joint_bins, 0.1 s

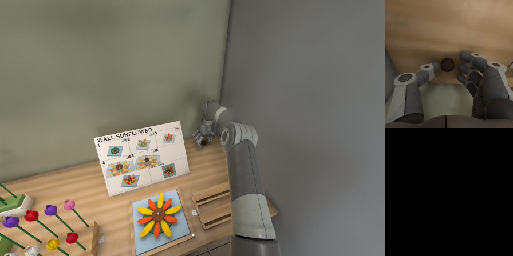R joints 12 63 17 49 -32 75 -129, 832 -34 26, 12 8 -99, -31 95 4, 46, tips 0 -35 176, 30 33 178, 0 33 178, -30 33 178. Torso joints 687. Base. Camera 26 146 751, 80 -10 -60, -13 -99 0

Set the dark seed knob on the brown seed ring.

128 127 128 129 128 128 128 77 128 128 128 128 128 128 128 128 128 128 128 128 128 128 128 128
